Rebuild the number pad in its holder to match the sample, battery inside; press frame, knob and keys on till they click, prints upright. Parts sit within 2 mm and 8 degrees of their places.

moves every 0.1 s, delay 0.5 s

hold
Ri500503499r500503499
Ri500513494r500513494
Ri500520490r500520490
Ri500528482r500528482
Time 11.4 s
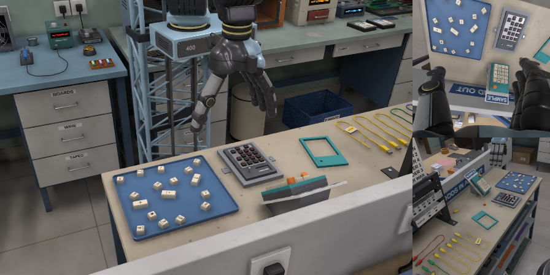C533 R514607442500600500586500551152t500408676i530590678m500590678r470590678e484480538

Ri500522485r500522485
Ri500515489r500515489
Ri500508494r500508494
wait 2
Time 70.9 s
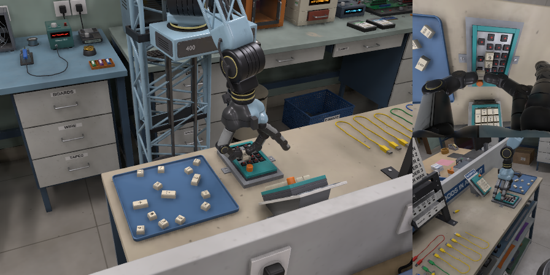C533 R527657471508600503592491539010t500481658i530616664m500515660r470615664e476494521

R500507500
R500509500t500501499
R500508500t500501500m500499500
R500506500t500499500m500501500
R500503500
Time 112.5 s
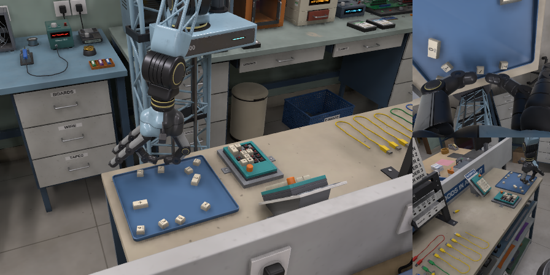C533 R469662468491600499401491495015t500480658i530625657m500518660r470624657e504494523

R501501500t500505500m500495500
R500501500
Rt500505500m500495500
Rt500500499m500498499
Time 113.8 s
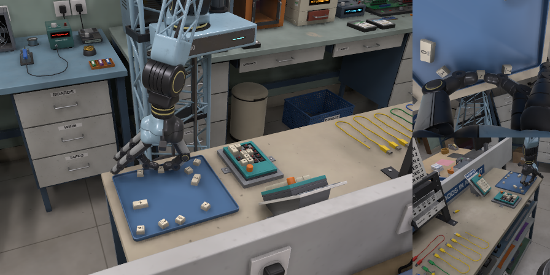C533 R468667468491600499401491495010t500481658i530621660m500515660r470622660e503498519

R557483504501491500500
R559488505501491501500i500502498e530492521
R560492505500491501500e529495519
R560495505500491500500e529498518
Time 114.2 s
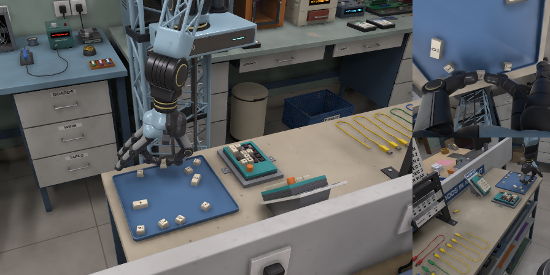C533 R471662469492600499401492493010t500481658i530617663m500515660r470617663e506494524

R561499505500491499500
R560501505500491499500
R558503505500491500500
R554506505500492500500
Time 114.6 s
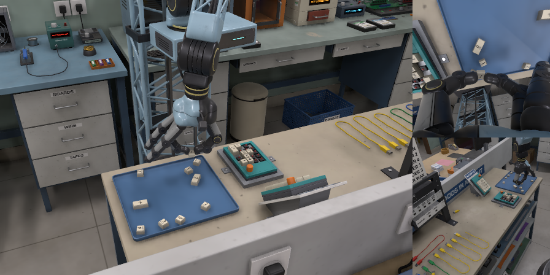C533 R493654470491600498402491482010t500481658i530617664m500515660r470615664e518489534

R540509503500494500500
R524510501500497499500
R509507501
hold
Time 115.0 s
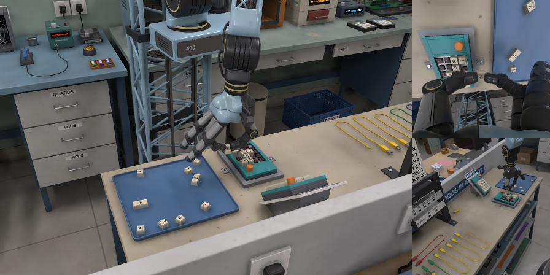C533 R518653472492600497405491470010t500481658i530615665m500515660r470615664e530489540

R500499500
R500499500500499500500
hold
hold
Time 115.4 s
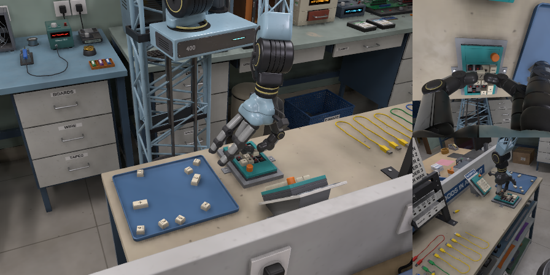C533 R535656473491600496408491461010t500481658i530615665m500515660r470615664e539492543

hold
R500502500
R500504500
R499506500
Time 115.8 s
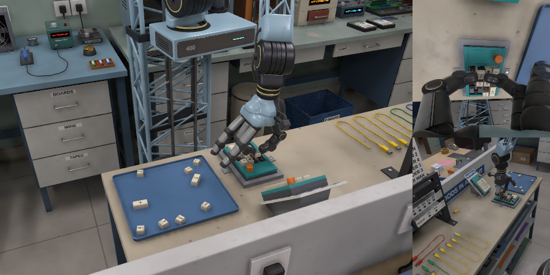C533 R536657474492600496408491461010t500481658i530615665m500515660r470615664e539492542

R499508499t500501500i500503497
R500507500i500501499m500499500
R501506500t500499500i500501500m500501500
hold
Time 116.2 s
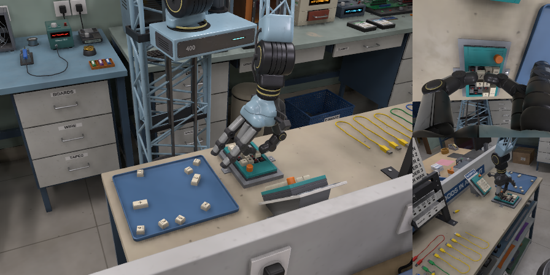C533 R536658474492600496409491461010t500481658i530615665m500515660r470615664e539493542

R499502500t500498500m500502500
Rt500498500i500505496m500503500r500504497
Ri500507494r500507495
Ri500508494r500508494
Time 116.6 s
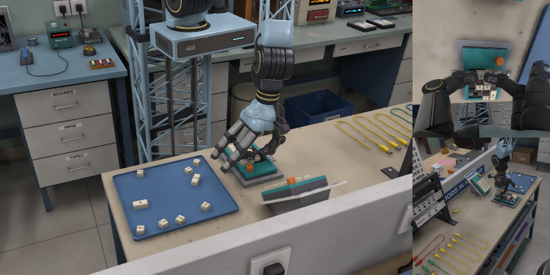C533 R536660473492600496409491461010t500482658i530613667m500515660r470615664e540494540

Ri500506495
R500499500r500503497
R500497500i500502498
R500495500
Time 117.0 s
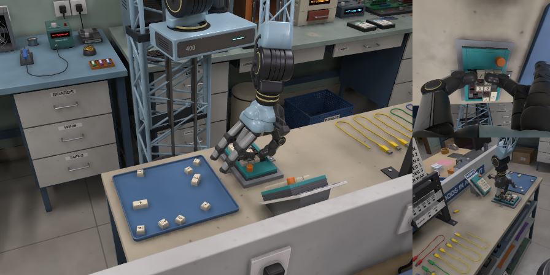C533 R536661473492600496409491461014t500480658i530618663m500518660r470618662e540495540

R496495498r500501499
R492498497
R489500495
R489502495
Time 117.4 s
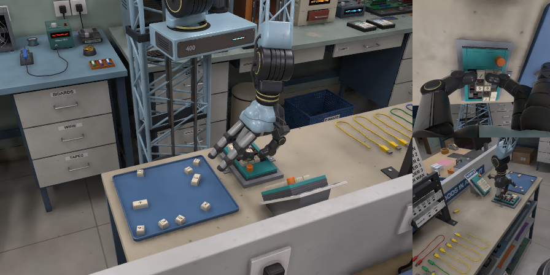C533 R536660473492600496409491461015t500479658i530624658m500518660r470623658e540494540

R493504497
R498506499
R500506500
R499506500
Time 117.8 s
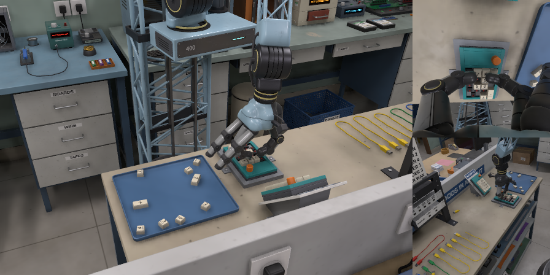C533 R534659473492600496409491461015t500479658i530624657m500518660r470624657e539494540

R499506500
hold
Rt500498503
Rt500498504
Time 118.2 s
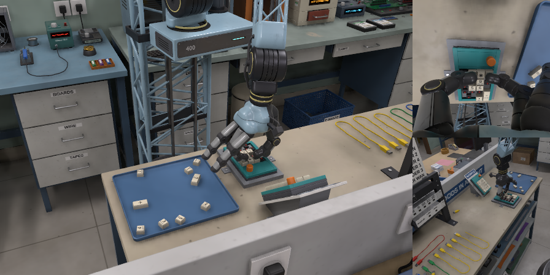C533 R532660471492600496409491460015t500480657i530624657m500518660r470624657e537494538

R498504500
R498501500t500498505
R497498498t500497505
R492492492500498501500
R485486484500495500500
R474483471500491500500t500500499
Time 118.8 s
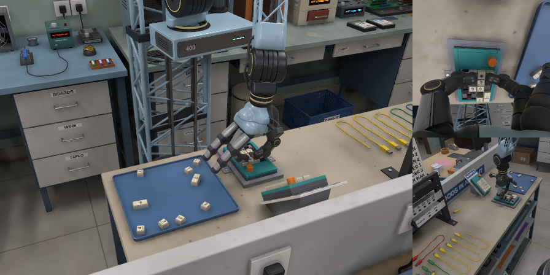C533 R532661472493600496409492460014t500481656i530624657m500518660r470624657e537495537

R465486461500487500500t500501498
R460491454500485500500t500502497
R459495453500485500500
R458497454500485500500
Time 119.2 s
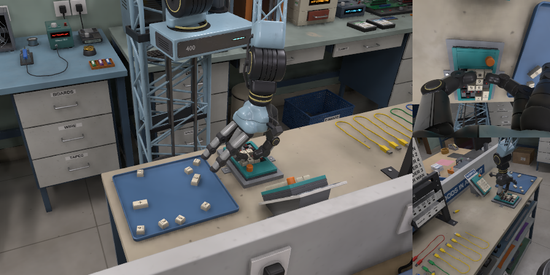C533 R530659470492600496409491460016t500478660i530624657m500518660r470624657e536494538

R459500454499485500500
R459503454499485500500
R459506455499485500500
R461509456499486500500
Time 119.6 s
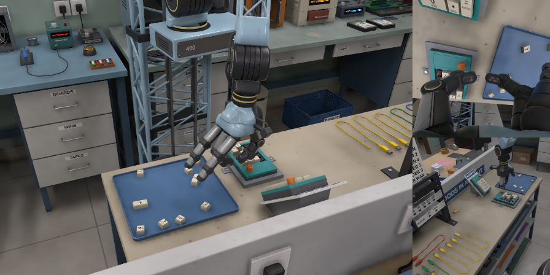C533 R515653453493600495419492443016t500479658i530624657m500518660r470624657e522495528

R464513460499487500500
R475515472499491500500
R486514485499495499500
R496509494
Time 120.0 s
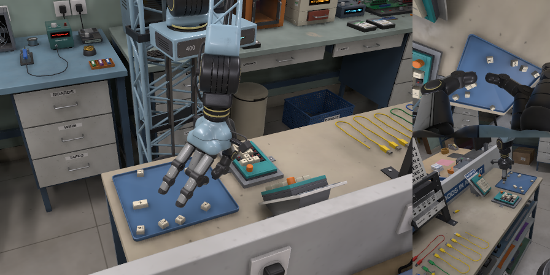C533 R500654437494600494431492428015t500480658i530624657m500518660r470624657e512500520

hold
hold
hold
hold
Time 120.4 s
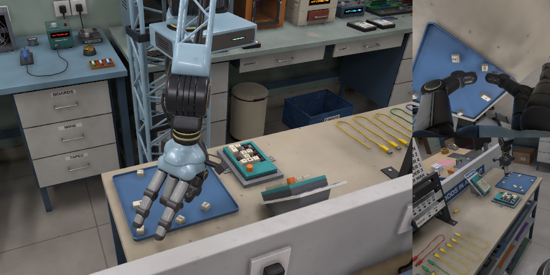C533 R485659420495600493446492416015t500480658i530624657m500518660r470624657e498510508

hold
hold
R500502501
R500506501
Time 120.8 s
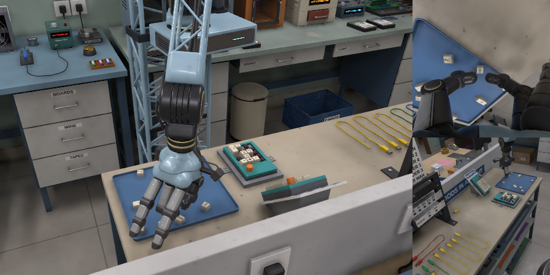C533 R485661419496600493447492416015t500480658i530624657m500518660r470624657e498511508

R500510500
R500512500500501501500
R500511500
R500509500
R500505500
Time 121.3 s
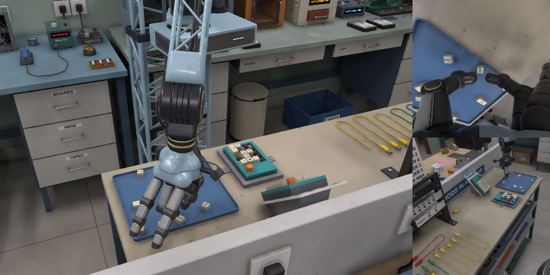C533 R485662420496600493446491416015t500480658i530624657m500518660r470624657e498511507

Rt500501500m500498500
R501501500t500504500m500495500
Rm500495500
R500501500t500504500m500495500
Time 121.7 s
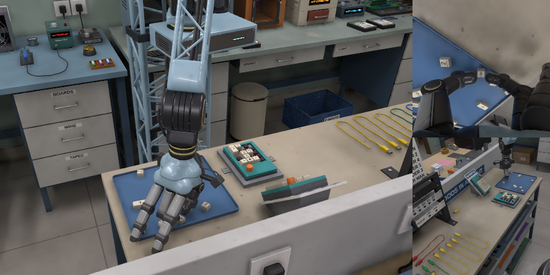C533 R485666420495600493446491416015t500480658i530624657m500518660r470624657e499514505

Rt500499500m500499500
Rt500500499i500497503m500497498r500498502
Ri500495505r500496504
Rt500502499i500493505m500497498r500495504
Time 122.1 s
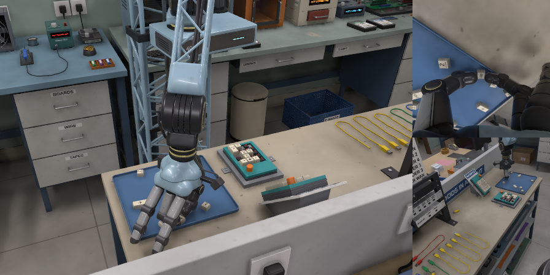C533 R485667420495600493446491416011t500481658i530624657m500516660r470624657e499515505

R500497500i500497502r500494505
R501493501r500495504
R505484507500502500500i500504497
R513476516500504500500
R526474530500508500500
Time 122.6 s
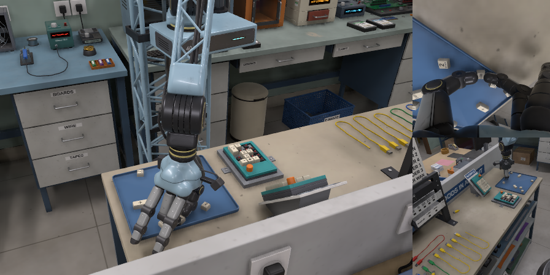C533 R485667420495600493446491416010t500481658i530623659m500515660r470623658e499515505

R536477542500512500500
R542483549501514500500
R543488552501515500500
R543493552501515500500
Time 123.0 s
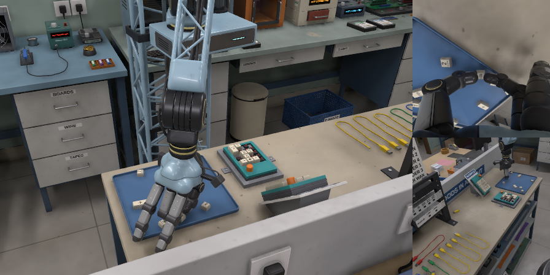C533 R486663421495600493444491417010t500481658i530616665m500515660r470617664e501510509

R544496553501515500500
R545498553501515500500
R544501552501515501500
R542503550501514501500
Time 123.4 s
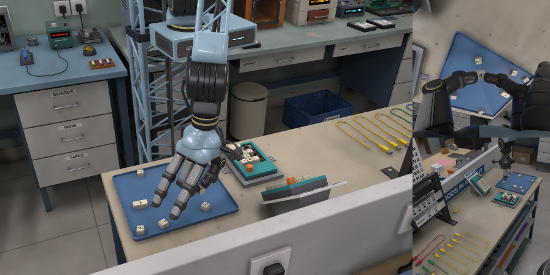C533 R499655436494600493433491426010t500481658i530620662m500515660r470616664e510500519

R539507547501513500500
R528509534501510500500
R517510521501506500500
R507507509
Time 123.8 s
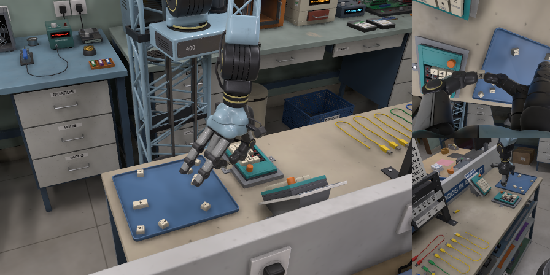C533 R517653457493600494419491443010t500481658i530620661m500515660r470616664e524492533

hold
hold
hold
hold
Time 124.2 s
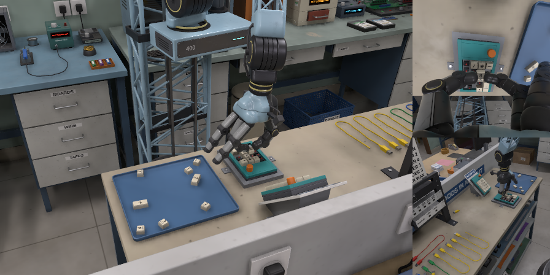C533 R532655476492600496409491459010t500481658i530620661m500515660r470616664e537490544

hold
hold
R500502500500501500500
R500504500
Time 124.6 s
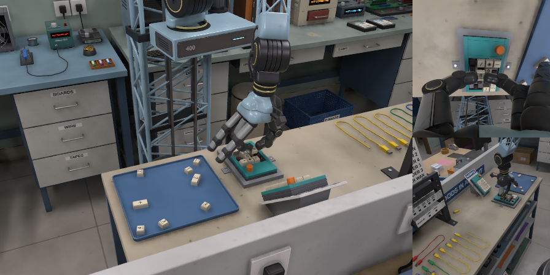C533 R534657478492600496409491460010t500481658i530620661m500515660r470616664e539491544

R500506500500501500500
R499508500t500501499m500498499r500499500
R499507500t500501500m500499500r500499500
R500506499t500499500m500501500r500501500
hold
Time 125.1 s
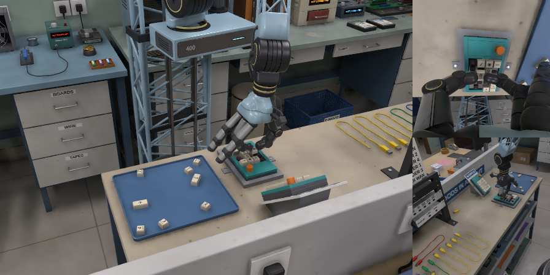C533 R534657478492600497408491461010t500481658i530620661m500515660r470616664e539491544

R500502500t500498500m500502500
Rt500498500i500502498m500503500r500502498
Ri500503497r500505496
Ri500504497r500505496
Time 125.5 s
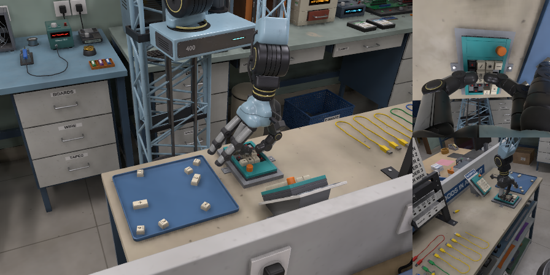C533 R534660478492600497408491462010t500481658i530620661m500515660r470615664e540493542

Rr500503497
R500499500r500505496
R500497500r500503497
R500495500i500501499
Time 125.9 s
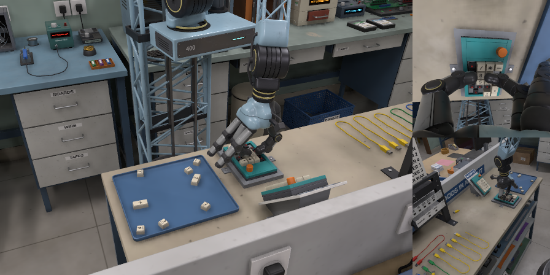C533 R534661478492600497408491462013t500480658i530620661m500516660r470617664e540493541

R496495499i500501499r500502498
R491497496
R488500495i500501499
R490502495r500501499
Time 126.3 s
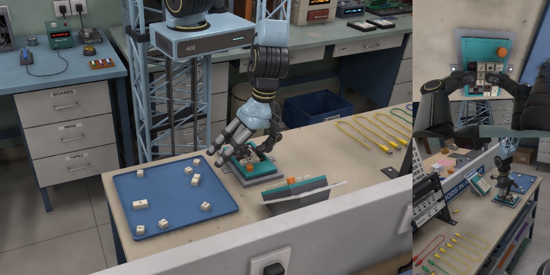C533 R534661478492600497408491461015t500479658i530623659m500518660r470620661e540493541

R494504497
R498506499
R500506500
R499506500t500500501
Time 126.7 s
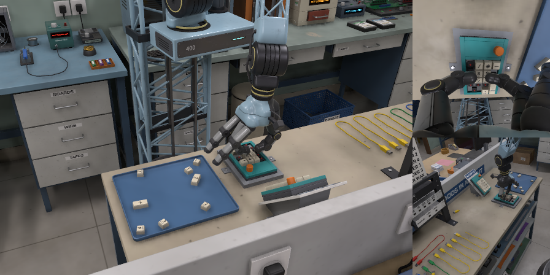C533 R532659477492600497408491461015t500479658i530624658m500518660r470624658e538492541

R499506500
Rt500499502
Rt500499503
Rt500498504
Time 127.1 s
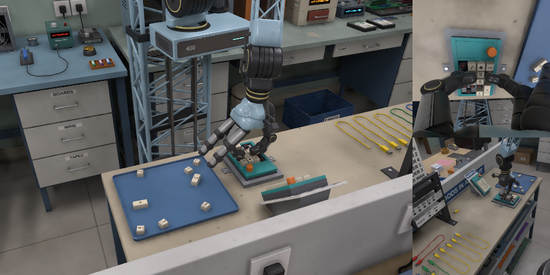C533 R530660476492600497408491461014t500480657i530624657m500518660r470624657e537493539

R498504500
R498501500
R497498499500499501500t500497504
R492492493500494501500t500497504
R485486485500486501500
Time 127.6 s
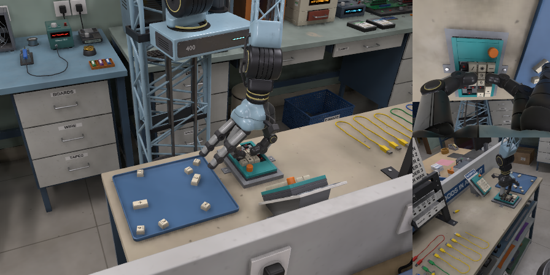C533 R530661476493600497408492461014t500481656i530624657m500518660r470624657e537493539

R476485474500477500500t500500499
R470488467500470500500t500501498
R467492464500468500500e454497478
R467493465499467500500t500501499e452499478
R467495465499468499500e453502479
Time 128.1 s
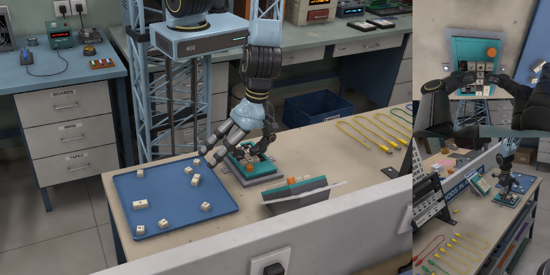C533 R529659475492600497409491458016t500479659i530624657m500518660r470624657e535492539

R467497464500468499500
R467499464500468500500
R467499465500467500500
R467501465499467499500
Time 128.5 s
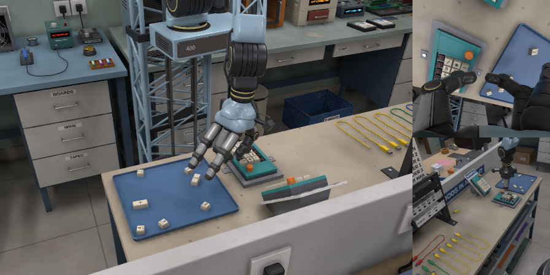C533 R516654461494600494436491423016t500479659i530624657m500518660r470624657e516490531

R466502463499466499500
R464504461499465499500
R464505460500464500500
R463509460500464500500
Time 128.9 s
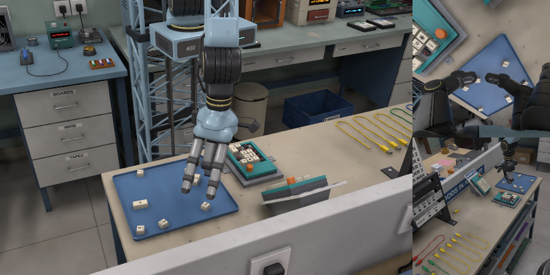C533 R504653448497600492473492404015t500479658i530624657m500518660r470624657e503492525

R465513462499466499500
R474515473499475499500
R486514485499486500500
R496508494499494500500
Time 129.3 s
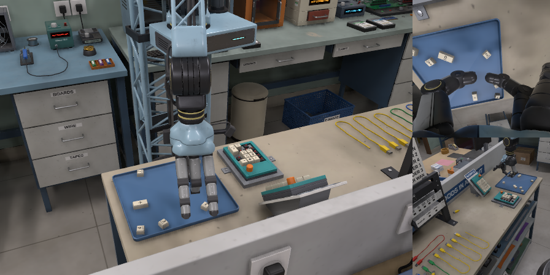C533 R490654433502600492521492403015t500479658i530624657m500518660r470624657e483499517

hold
hold
hold
R501500500
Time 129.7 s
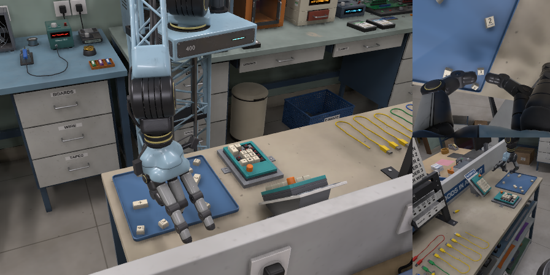C533 R475659418506600494565492424015t500479658i530624657m500518660r470624657e464513508

hold
hold
R501503500
R501506500
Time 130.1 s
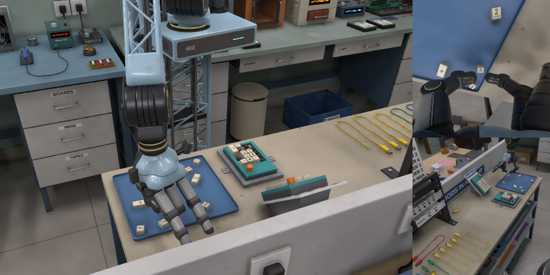C533 R475661417506600494567491426015t500479658i530624657m500518660r470624657e463514507

R500510500500501500500
R500512500
R501512500
R501509500
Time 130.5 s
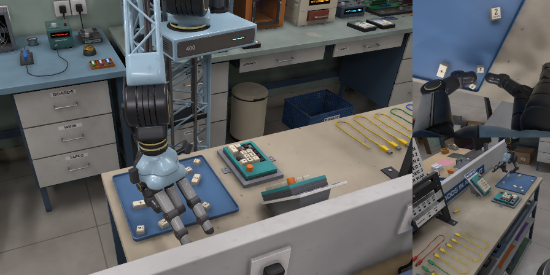C533 R475661417506600493567491426015t500479658i530624657m500518660r470624657e463514507

R500505500
R500502501t500502500m500498500
R500501500t500505500m500495500
R500501500m500495500
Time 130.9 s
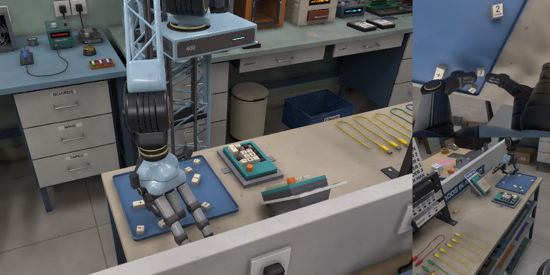C533 R475665417506600493566491425015t500479658i530624657m500518660r470624657e463516506

Rt500505500m500495500
Rt500500499m500498499
Rt500500498i500497503m500497498r500497503
Ri500494505r500495505
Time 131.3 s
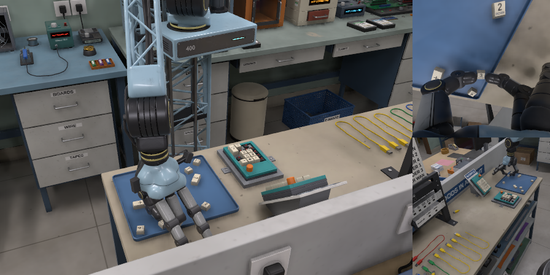C533 R475667417506600494566491425014t500480658i530624657m500517660r470624657e463517505

Rr500494505
R500497500i500497503m500498499
R501493501500501500500i500497503r500498501
R505485507500506500500i500497502r500497502
R512478516500512500500i500499501
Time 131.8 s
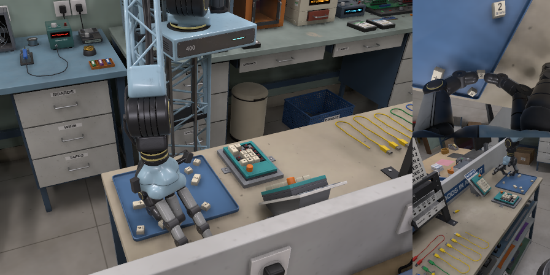C533 R475667417506600493566491425010t500482659i530624657m500515661r470624657e463517505

R523475530500522501500
R530478542500532501500i500499500
R535484547501537500500i500501499
R535488547501537500500
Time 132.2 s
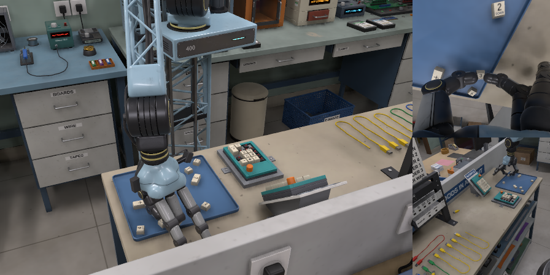C533 R475666417506600493565491425010t500481658i530619662m500515660r470618662e464515506

R533492545501535500500i500499501
R532494543501533500500
R531496542501532500500
R530498540501532500500
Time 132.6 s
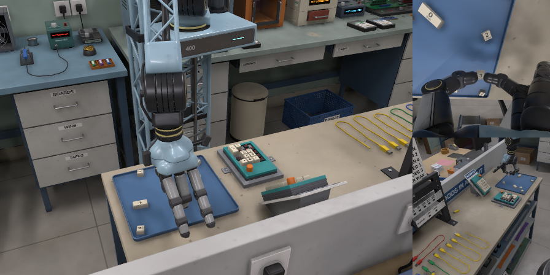C533 R485656430503600491534491407010t500481658i530616664m500515660r470616664e480500516

R530499540501531501500
R530500540501531501500
R530501539501531500500
R530502539501531500500
